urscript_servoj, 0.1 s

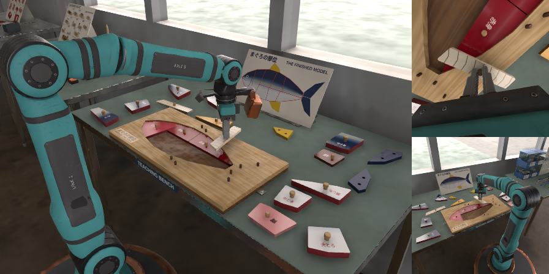R joints 20 -8 116 0 71 31, 535 -174 79, 0 -1 -100, 78 63 0, 11. Base. Camera -371 -709 663, 72 49 -49, 55 -83 -3
servoj([0.3479, -0.1317, 2.0260, -0.0080, 1.2374, 0.5470])
rq_move(230)
set_base([0.000, 0.000, 0.0000])

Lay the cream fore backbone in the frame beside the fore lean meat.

servoj([0.2140, -0.1927, 2.0815, 0.0055, 1.2491, 0.1531])
rq_move(255)
set_base([0.000, 0.000, 0.0001])
